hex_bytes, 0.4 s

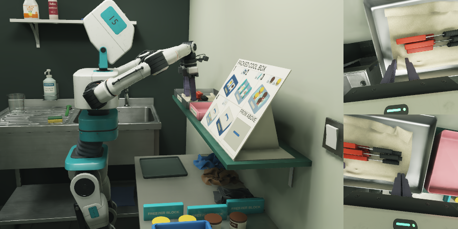R 118 315 1635, 13 99 1, 14 0 -99, 2. L 93 333 1871, 5 100 1, 14 0 -99, 32. Base. Camera 673, 0 24 97, 100 -1 0

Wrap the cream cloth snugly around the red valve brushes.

800800800800800800FFF808810800800800800DA2800800800
